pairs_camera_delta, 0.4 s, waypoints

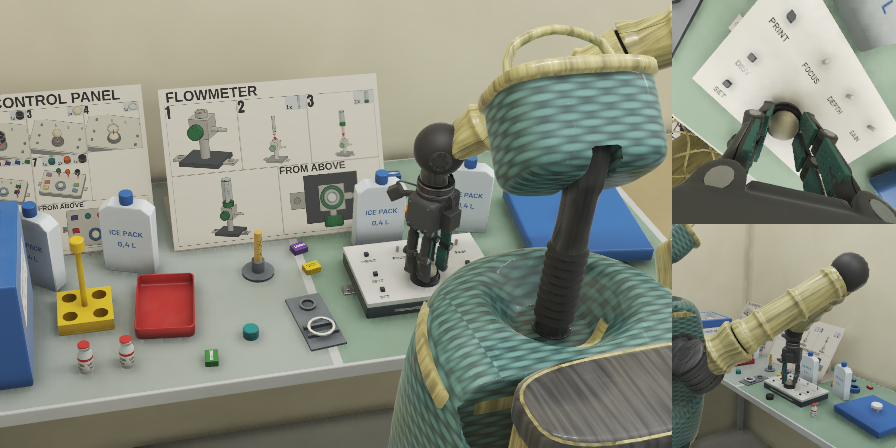R 160 68 1748, -4 82 57, 69 -39 61, 36. Camera 1109, 4 -82 -57

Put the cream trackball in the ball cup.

position x=-1 y=+0 z=+0 rotation rx=+0.1 ry=+0.0 rz=+0.0 grip=+14
